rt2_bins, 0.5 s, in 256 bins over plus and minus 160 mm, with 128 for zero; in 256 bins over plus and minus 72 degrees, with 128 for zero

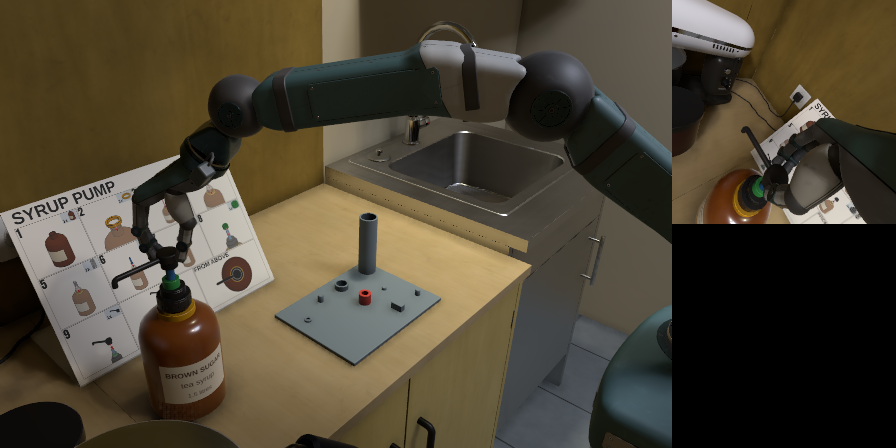R 659 425 1067, -6 9 -99, 90 43 -1, 22, tips 15 26 124, 24 63 125, 7 63 125. Camera -4 781 1500, 61 -64 -48, -72 -69 0

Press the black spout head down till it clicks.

0 128 128 135 128 127 128 237 128 128 128 128 128 128 128 128 128
